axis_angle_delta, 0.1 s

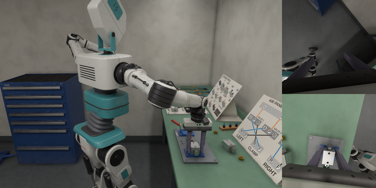R 221 -513 46, 0 0 -100, -72 70 0, 52. L 345 369 210, 0 0 -100, 98 17 0, 128. Base. Camera -550 -954 602, 65 70 -29, 73 -68 -2

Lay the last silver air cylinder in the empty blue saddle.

right position: 0.0 0.0 0.6
left position: 0.0 0.0 0.0
